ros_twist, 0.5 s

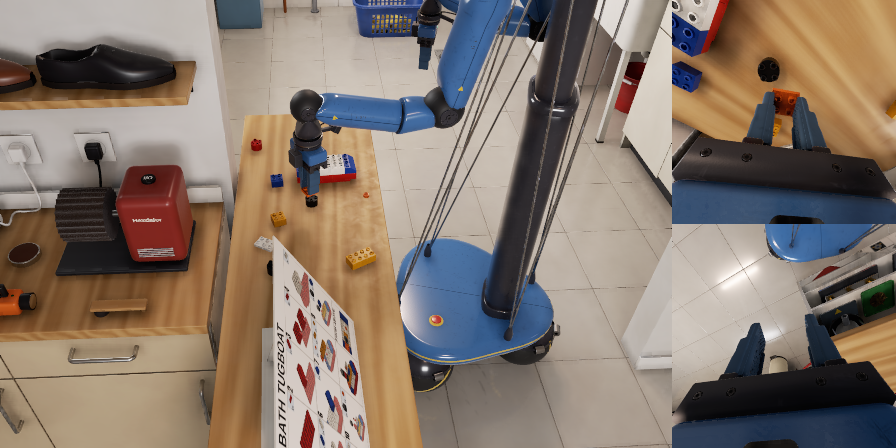R 237 -218 157, 0 0 -100, 0 100 0, 50. L 442 360 85, 0 0 -100, -72 70 0, 25. Base. Camera 100 1519 1034, 17 -73 -67, -97 -23 0

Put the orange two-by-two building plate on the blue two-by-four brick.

right_twist: {linear: {x: 0.000, y: 0.000, z: 0.000}, angular: {x: 0.00, y: 0.00, z: 0.00}}
right_gripper: {position: 0.050}
left_twist: {linear: {x: 0.093, y: -0.206, z: 0.003}, angular: {x: 0.01, y: 0.00, z: -0.69}}
left_gripper: {position: 0.000}
cmd_vel: {linear: {x: 0.000, y: 0.000}, angular: {z: 0.000}}
